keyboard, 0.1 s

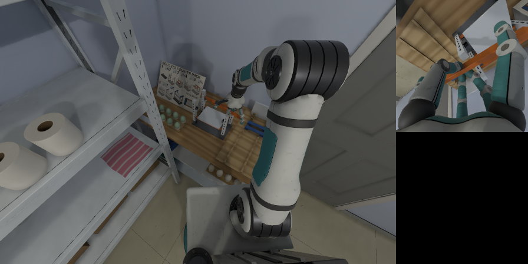R 190 656 598, -1 99 14, 58 -11 81, 6, tips 0 -11 146, 89 -29 145, 6 9 146, -6 9 146, -90 -29 144. Base. Camera 952, 0 82 57, 100 0 0

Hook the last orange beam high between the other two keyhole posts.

> a28 f4 w1 k2 x3 thumb 0 0 2 middle 1 -1 0 ring -1 -1 1
